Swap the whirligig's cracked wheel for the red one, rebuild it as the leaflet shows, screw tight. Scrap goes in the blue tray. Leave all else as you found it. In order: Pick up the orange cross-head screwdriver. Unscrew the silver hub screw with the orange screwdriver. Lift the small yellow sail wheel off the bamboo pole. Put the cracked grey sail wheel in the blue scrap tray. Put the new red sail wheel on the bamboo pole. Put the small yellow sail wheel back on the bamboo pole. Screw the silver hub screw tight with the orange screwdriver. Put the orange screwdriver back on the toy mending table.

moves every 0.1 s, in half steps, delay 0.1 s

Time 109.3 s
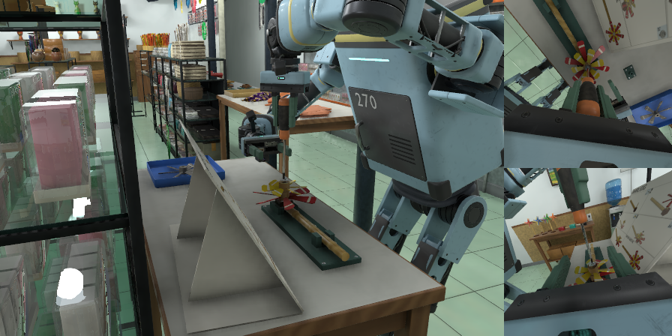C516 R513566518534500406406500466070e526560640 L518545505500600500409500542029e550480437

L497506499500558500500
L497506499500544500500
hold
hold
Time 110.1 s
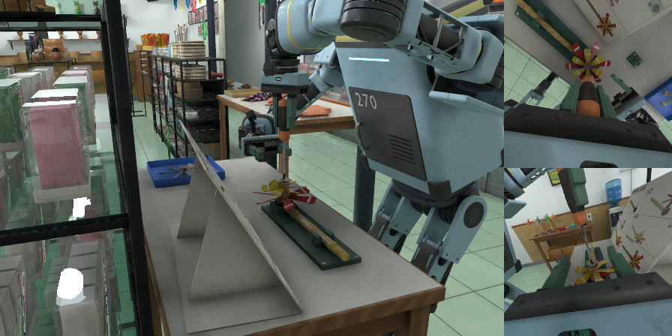C516 R514566518534500406406500466070e526560640 L517545505500600500425500567029e549482437

L498506504499588498500e494516501
L499506505499606498500
L499506505500610500500
L500506504500610500500
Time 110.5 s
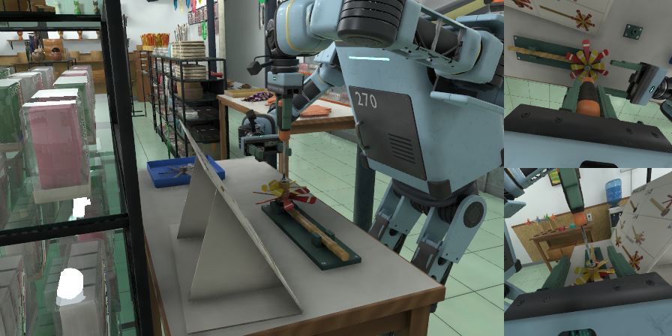C516 R513566518534500406406500466070e526560640 L517545505500600500489500599029e548486437

L500506504499610498500e495518499
L501506506499610498500
L503506505499610498500
L502506503501610497500
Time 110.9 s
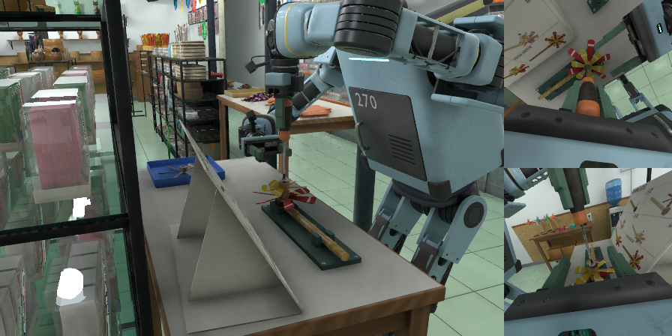C516 R513566518534500406406500466070e526560640 L517545506500600499565501576029e547490437

L504504502501608497500e498518497
L504504502501608497500
L504504502499610498500
L505504501499610498500e498516497
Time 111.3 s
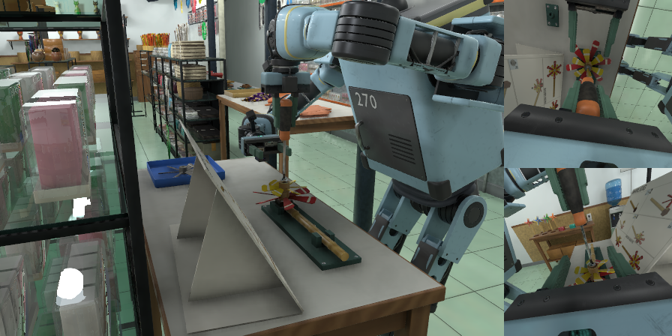C516 R513566518534500406406500466070e526560640 L518545506500600499600500504029e546494437

L504504500501610497500
L503504498501610497500
L503504498499610498500e501512495
L503504498499610498500
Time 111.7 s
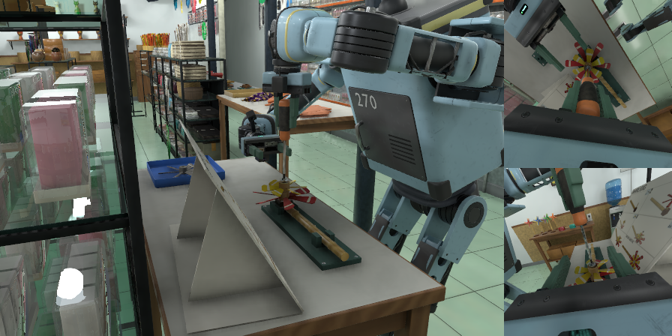C516 R513566518534500406406500466070e526560640 L519545506499600500570500429029e546496436

L502504499499608498500
L501504497499608498500
L501504497499610498500
L499504498499610498500e500512496
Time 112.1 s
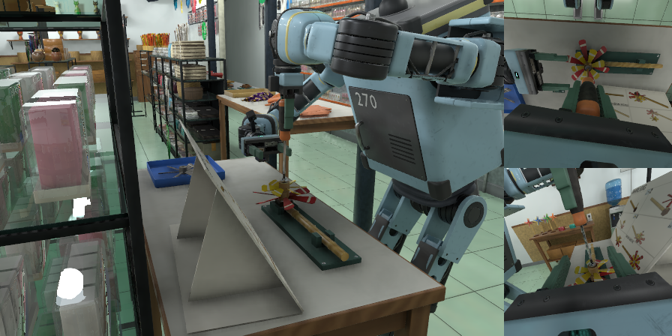C516 R513566518534500406406500466070e526560640 L519546505500600500496499400029e546499435

L499502498499600498500
L499494498502558499500
L500484500502512499500
L500484500500488500500
